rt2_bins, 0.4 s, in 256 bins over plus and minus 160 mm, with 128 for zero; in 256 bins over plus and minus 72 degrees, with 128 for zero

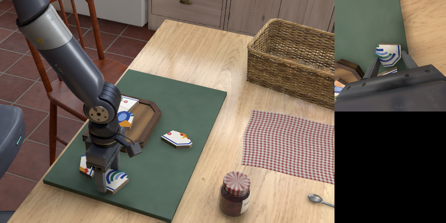R 425 38 33, 1 0 -100, -15 -99 0, 63. Base. Camera 681 -682 849, -13 77 -63, 98 19 3

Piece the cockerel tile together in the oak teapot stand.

0 128 128 135 128 128 128 124 128 128 128
